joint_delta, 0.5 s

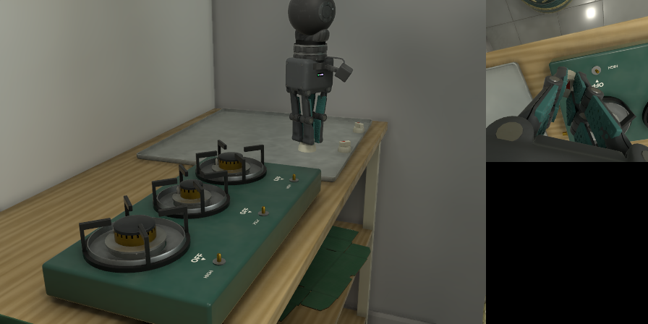R joints 142 -2 14 129 -29 -14 84, 549 -108 143, 1 1 -100, 69 72 1, 11. Torso joints 715. Camera 545 884 417, 13 -94 -32, -99 -13 -1

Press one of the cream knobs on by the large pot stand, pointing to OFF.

R485513555474398461403489
